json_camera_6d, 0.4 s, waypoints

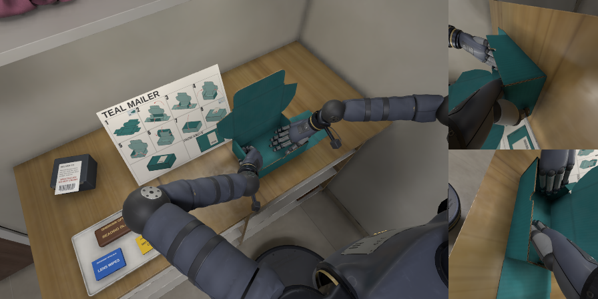R 293 -24 1002, 22 31 93, -96 23 15, 29, tips 55 104 74, 27 143 97, 4 154 101, -18 145 98, -40 123 85. L 65 41 944, -47 -15 87, -83 41 -38, 7, tips 16 -44 124, 21 -66 125, 4 -65 125, -12 -66 121, -27 -63 109. Base. Camera 870, -1 -50 -86
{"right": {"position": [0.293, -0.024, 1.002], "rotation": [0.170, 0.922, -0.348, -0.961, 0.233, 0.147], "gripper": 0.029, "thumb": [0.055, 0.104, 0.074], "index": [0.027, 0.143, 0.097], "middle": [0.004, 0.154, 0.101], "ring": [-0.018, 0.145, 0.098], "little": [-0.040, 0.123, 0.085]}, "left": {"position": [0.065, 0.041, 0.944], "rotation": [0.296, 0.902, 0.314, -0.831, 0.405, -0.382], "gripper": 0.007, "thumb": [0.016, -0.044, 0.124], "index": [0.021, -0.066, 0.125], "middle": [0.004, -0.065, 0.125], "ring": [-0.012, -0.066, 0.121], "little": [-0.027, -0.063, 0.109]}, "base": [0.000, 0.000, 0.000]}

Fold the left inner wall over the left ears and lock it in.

{"right": {"position": [0.304, -0.013, 1.015], "rotation": [0.116, 0.937, -0.329, -0.953, 0.198, 0.227], "gripper": 0.014, "thumb": [0.056, 0.105, 0.074], "index": [0.027, 0.143, 0.097], "middle": [0.005, 0.126, 0.123], "ring": [-0.018, 0.145, 0.098], "little": [-0.040, 0.123, 0.085]}, "left": {"position": [0.062, 0.039, 0.947], "rotation": [0.294, 0.902, 0.316, -0.834, 0.404, -0.377], "gripper": 0.004, "thumb": [0.016, -0.045, 0.124], "index": [0.021, -0.064, 0.125], "middle": [0.004, -0.064, 0.125], "ring": [-0.012, -0.065, 0.121], "little": [-0.027, -0.063, 0.109]}, "base": [0.000, 0.000, 0.000]}
